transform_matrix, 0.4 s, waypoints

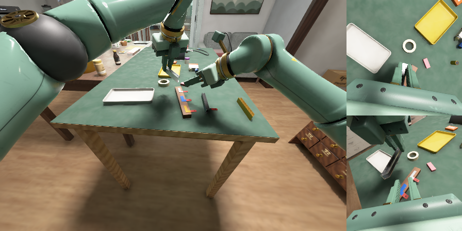R 738 29 90, 38 73 -56, 89 -46 0, 22. L 795 129 119, 35 23 -91, 59 -80 2, 12. Camera 328 15 278, 74 14 -66, 18 -98 0
right matrix: 0.262 0.885 0.384 0.738 0.499 -0.465 0.731 0.029 0.826 0.000 -0.564 0.090; gripper: 0.022
left matrix: 0.727 0.594 0.345 0.795 0.547 -0.804 0.232 0.129 0.416 0.020 -0.909 0.119; gripper: 0.012

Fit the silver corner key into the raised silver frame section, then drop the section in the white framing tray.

right matrix: 0.051 0.995 0.087 0.790 0.561 -0.101 0.822 0.020 0.826 0.007 -0.563 0.062
left matrix: 0.727 0.593 0.346 0.795 0.547 -0.805 0.231 0.129 0.416 0.021 -0.909 0.119; gripper: 0.000
